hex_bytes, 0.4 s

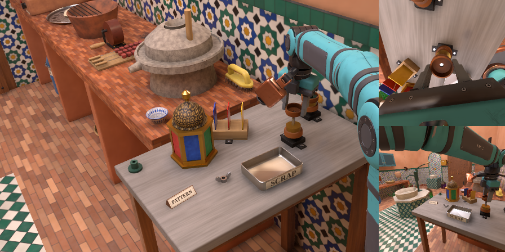R 241 718 1154, -8 99 6, 79 11 -60, 51. Camera 843, -6 54 84, 99 11 0

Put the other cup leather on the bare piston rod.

80581282C8F17FB805A07
